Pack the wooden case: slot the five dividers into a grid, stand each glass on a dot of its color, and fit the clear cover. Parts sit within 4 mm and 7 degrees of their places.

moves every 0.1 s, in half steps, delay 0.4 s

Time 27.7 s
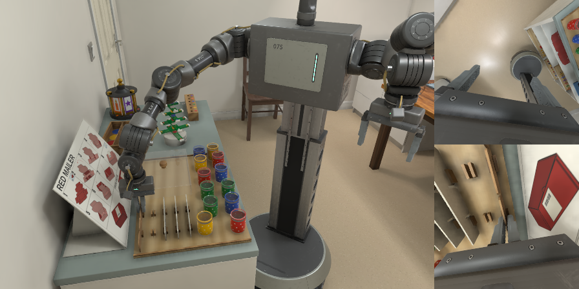C531 R434699460500600500402500482003e457602510 L610618427500600500425500566110e669536438

R499488502
R500472500
R498448499
R499432502
R500416500e474434514
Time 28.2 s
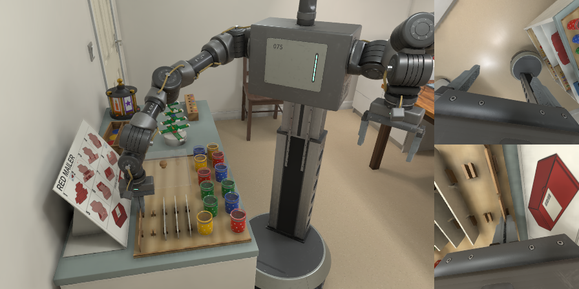C531 R434699460500600500402500482002e457602510 L610618428500600500425500566110e669536438

R501412503
R500428500
R502452501
R503478499
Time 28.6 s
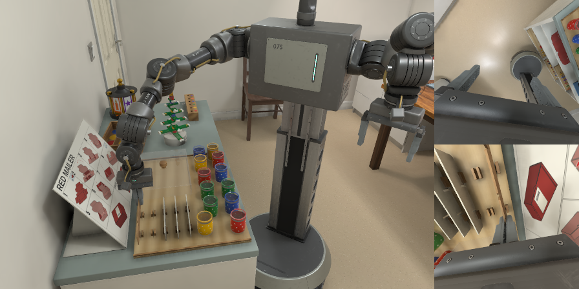C531 R434688460500600500402500482002e454596512 L610618427500600500425500566110e669536438

hold
hold
B500500499
B500500490
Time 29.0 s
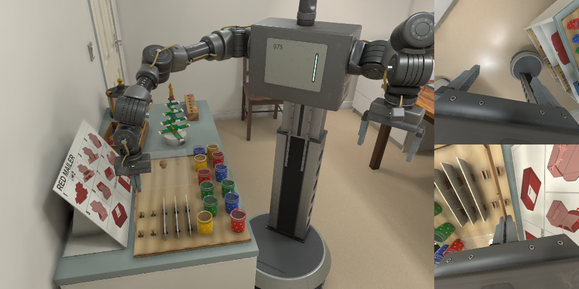C531 R434675460500600500402500482002e450585515 L610618428500600500425500566110e669537438

B500500475
R496500502500502500500 L497500501 B500500465
B500500468
hold
R503500499 L502500501
